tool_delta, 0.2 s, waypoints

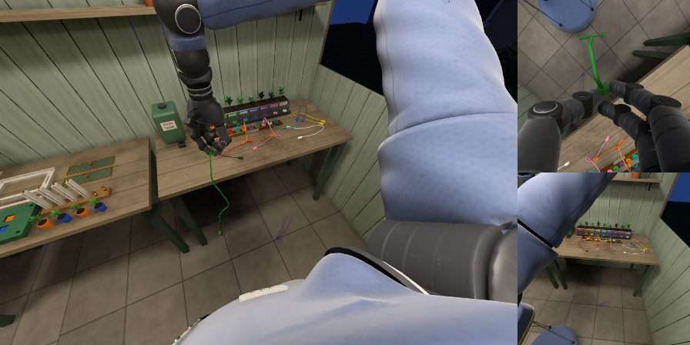R -148 381 446, 0 100 0, -92 0 38, 0, tips 0 -13 176, 15 16 178, -15 3 174. Base. Camera 1589, 0 75 66, 100 0 0

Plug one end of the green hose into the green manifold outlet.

R500499484t500511495i500483493m500500500 B500500500
